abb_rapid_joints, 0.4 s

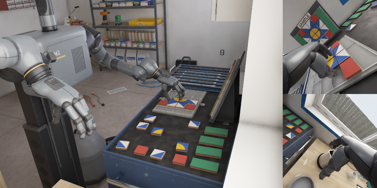R joints 55 138 -56 130 -67 42 -165, 418 -332 272, 0 0 -100, 100 0 0, 96, tips 17 -13 122, 29 106 123, 6 107 125, -18 107 121. L joints -30 49 -3 133 11 -45 35, 451 353 35, 25 7 -97, -97 3 -25, 54, tips 17 -12 123, 27 -82 125, 6 -82 125, -13 -40 65. Torso joints 780. Base. Camera 845 -728 597, -43 80 -42, 89 45 -7
T_ROB_R: MoveAbsJ [55.2,138.1,-55.9,130.3,-66.9,42.0,-165.0], vmax, fine, tool0;
T_ROB_R: g_MoveTo 96.0;
T_ROB_R: Set_thumb [16.9,-12.7,121.9];
T_ROB_R: Set_index [29.1,106.0,123.5];
T_ROB_R: Set_middle [5.6,107.0,124.6];
T_ROB_R: Set_ring [-18.0,106.8,121.1];
T_ROB_L: MoveAbsJ [-30.4,48.9,-3.3,133.0,10.8,-45.2,34.6], vmax, fine, tool0;
T_ROB_L: g_MoveTo 53.5;
T_ROB_L: Set_thumb [16.7,-11.7,123.3];
T_ROB_L: Set_index [26.7,-81.8,125.0];
T_ROB_L: Set_middle [5.6,-81.7,125.1];
T_ROB_L: Set_ring [-13.1,-40.0,65.2];
Set_torso [780.4];
Set_base [0.0,0.0,0.0];

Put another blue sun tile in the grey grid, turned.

T_ROB_R: MoveAbsJ [55.3,138.2,-56.0,130.3,-66.8,42.0,-165.1], vmax, fine, tool0;
T_ROB_R: Set_thumb [16.8,-12.7,121.9];
T_ROB_L: MoveAbsJ [-30.7,49.1,-2.9,134.9,10.9,-46.8,35.0], vmax, fine, tool0;
T_ROB_L: g_MoveTo 58.7;
T_ROB_L: Set_thumb [17.4,-6.3,124.2];
T_ROB_L: Set_index [26.3,-82.1,125.0];
T_ROB_L: Set_middle [5.6,-81.9,125.0];
T_ROB_L: Set_ring [-13.1,-40.2,66.9];
